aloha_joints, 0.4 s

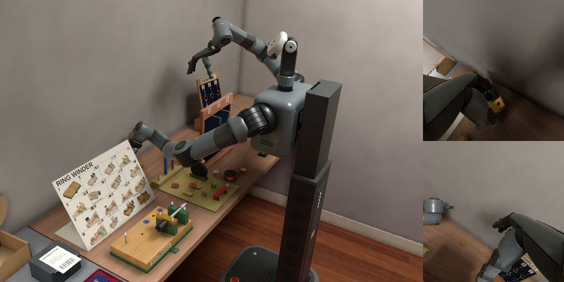R joints 90 61 -45 105 -104 101 -121, 500 -67 432, 0 0 -100, 100 0 0, 96, tips 17 -13 122, 29 106 123, 6 107 125, -18 107 121. L joints 47 34 -52 66 22 -87 103, 686 298 16, -1 0 -100, -42 -91 0, 37, tips 17 -20 123, 26 -74 124, 6 -74 124, -13 -40 67. Torso joints 656. Base. Camera -501 1527 1069, 44 -76 -47, -85 -52 4
[0.812, 0.596, -0.909, 1.147, 0.385, -1.520, 1.793, 0.39, 0.017, -0.020, 0.123, 0.026, -0.074, 0.124, 0.006, -0.074, 0.124, -0.013, -0.040, 0.067, 1.566, 1.067, -0.785, 1.828, -1.810, 1.758, -2.116, 1.00, 0.017, -0.013, 0.122, 0.029, 0.106, 0.123, 0.006, 0.107, 0.125, -0.018, 0.107, 0.121, 0.656, 0.000, 0.000, 0.000]

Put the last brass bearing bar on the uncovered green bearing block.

[0.812, 0.594, -0.910, 1.144, 0.388, -1.518, 1.791, 0.26, 0.017, -0.027, 0.123, 0.026, -0.067, 0.125, 0.006, -0.067, 0.124, -0.013, -0.040, 0.067, 1.566, 1.067, -0.785, 1.827, -1.810, 1.758, -2.116, 1.00, 0.017, -0.013, 0.122, 0.029, 0.106, 0.124, 0.006, 0.107, 0.125, -0.018, 0.107, 0.121, 0.656, 0.000, 0.000, 0.000]
